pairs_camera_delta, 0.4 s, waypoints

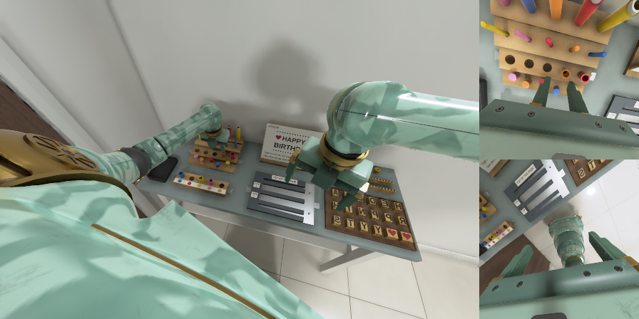R 165 68 403, 0 62 79, 81 46 -36, 110. L -93 -49 801, 4 48 88, 96 21 -16, 33. Base. Camera 1489, 0 -62 -79

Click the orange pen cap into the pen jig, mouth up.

R: position x=+0 y=+0 z=+0 | L: position x=+17 y=+0 z=+19 rotation rx=+0.3 ry=+0.0 rz=-0.1 | base forward=+0 left=+0 turn_left=+0.0
